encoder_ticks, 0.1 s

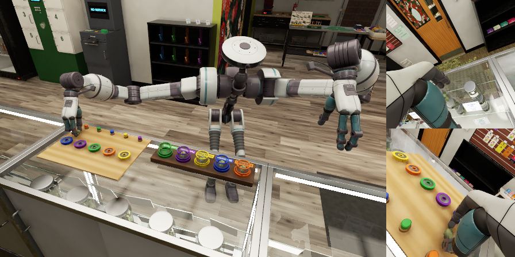R joints 0 73 73 84 85 -87 -22, 487 -864 30, 3 0 -100, 100 -2 3, 15, tips 21 32 154, 23 80 155, 9 54 92. L joints 146 39 -73 87 76 -95 45, 832 172 264, 0 0 -100, -100 0 0, 119, tips 21 14 152, 30 -130 154, 6 -130 154. Torso joints 282. Base. Camera 1462 -301 678, -84 2 -54, 1 100 2
2048,2875,2876,2998,3018,1060,1798,15,21,32,154,23,80,155,9,54,92,3707,2488,1215,3034,2916,968,2566,119,21,14,152,30,-130,154,6,-130,154,282,0,0,2048

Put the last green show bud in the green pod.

2049,2876,2877,2998,3018,1059,1798,0,22,38,152,24,74,153,9,54,88,3707,2488,1215,3034,2916,968,2566,119,21,14,152,30,-130,154,6,-130,154,282,0,0,2048
